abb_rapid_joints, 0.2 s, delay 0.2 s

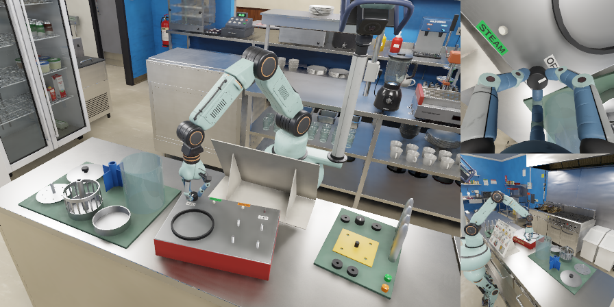R joints 28 31 96 4 50 24, 463 -240 107, 0 2 -100, 59 -81 -1, 26, tips 0 -21 145, 18 11 145, -18 11 145. Torso joints 318. Base. Camera 1302 254 852, -80 -33 -50, -40 91 3
MoveAbsJ [27.8,31.0,96.2,3.7,49.5,23.6], vmax, fine, tool0;
g_MoveTo 26.0;
Set_thumb [0.0,-20.6,145.2];
Set_index [18.0,11.3,145.3];
Set_middle [-18.2,10.9,145.2];
Set_torso [317.6];
Set_base [0.0,0.0,0.0];

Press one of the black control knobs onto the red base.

MoveAbsJ [27.8,31.8,96.3,3.8,48.6,23.5], vmax, fine, tool0;
g_MoveTo 11.1;
Set_thumb [0.0,6.6,129.1];
Set_index [-15.8,-9.7,118.3];
Set_middle [15.1,-10.6,119.2];
Set_base [-0.2,0.0,0.0];
